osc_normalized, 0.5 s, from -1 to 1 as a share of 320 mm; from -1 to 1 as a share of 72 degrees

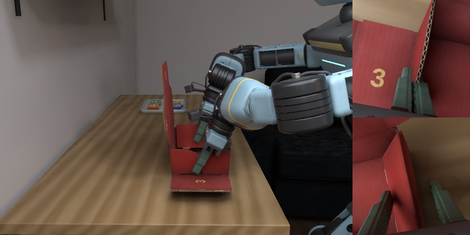R 549 -114 51, 37 0 -93, 0 -100 0, 52. L 552 103 23, 46 -1 -89, -1 -100 0, 2. Base. Camera 571 1059 404, 4 -97 -24, -100 -4 -1

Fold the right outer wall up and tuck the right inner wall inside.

[0.002, -0.007, -0.025, 0.002, -0.046, -0.004, 0.85, 0.000, 0.000, 0.000, 0.000, 0.000, 0.000, 1.00, 0.000, 0.000, 0.000]
